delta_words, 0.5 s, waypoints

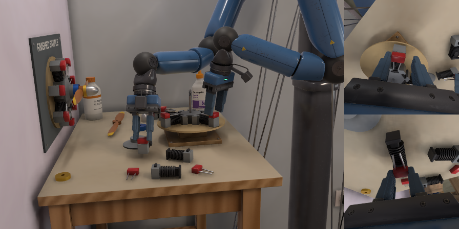R -100 330 1033, -6 91 -40, 99 0 -15, 29. L 123 279 1133, -14 98 15, -69 1 -72, 44. Base. Camera 396, -1 25 97, 100 4 0

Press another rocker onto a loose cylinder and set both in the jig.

R right 102 up 73 away 31 ccw 1 close 28 L left 22 down 7 near 110 ccw 8 open 1 B500500500
